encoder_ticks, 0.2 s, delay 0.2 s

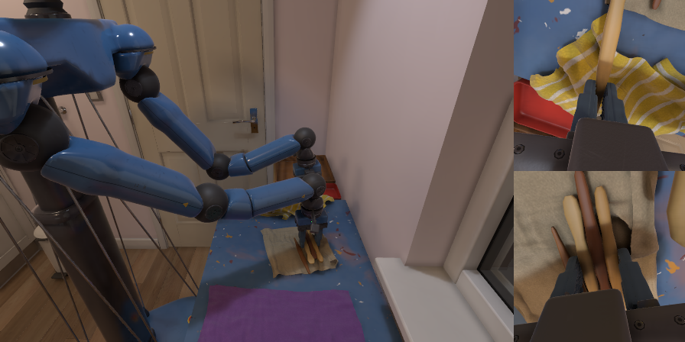R joints -29 44 43 0 -88 -71, 603 71 848, 0 -1 -100, 99 17 0, 43. L joints 4 29 85 -1 -108 -85, 615 259 926, 10 2 -99, -98 -17 -10, 11. Torso joints 690. Base. Camera 494 -612 1504, -7 87 -48, 100 6 -5
1719,2554,2541,2044,1049,1243,43,2098,2377,3012,2040,823,1084,11,690,0,0,2048

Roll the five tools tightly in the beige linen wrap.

1719,2561,2508,2044,1075,1237,41,2098,2377,3011,2040,823,1084,8,690,0,0,2048
